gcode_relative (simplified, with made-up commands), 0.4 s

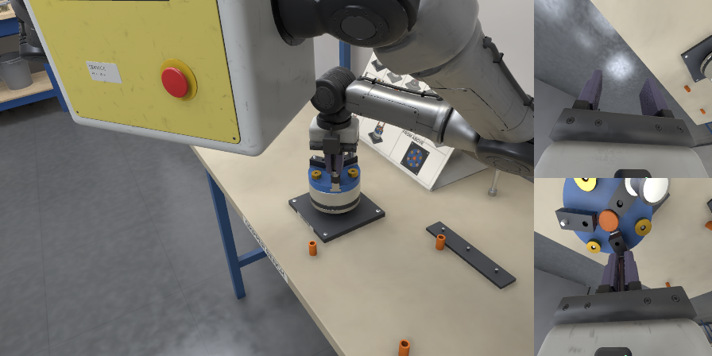R 303 -89 169, 0 0 -100, 19 -98 0, 9. L 347 262 229, 0 0 -100, -1 -100 0, 60. Base. Camera -427 -365 698, 70 43 -58, 45 -88 -11

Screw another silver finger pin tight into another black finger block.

T1 G91 G1 X-2.1 Y-1.2 Z-9.0 A-0.2 B0.1 C-0.1 S0.0
